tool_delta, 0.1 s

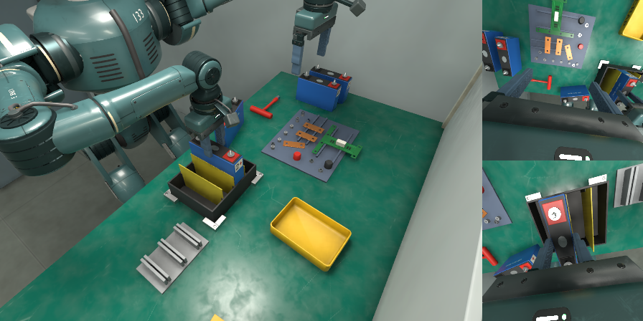R -86 482 495, 1 100 0, -59 0 -81, 39. L 158 345 659, -1 100 0, -65 -1 -76, 110. Base. Camera 1425, -3 73 68, 100 4 0

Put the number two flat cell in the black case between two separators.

R499500519499501500490 L500500500
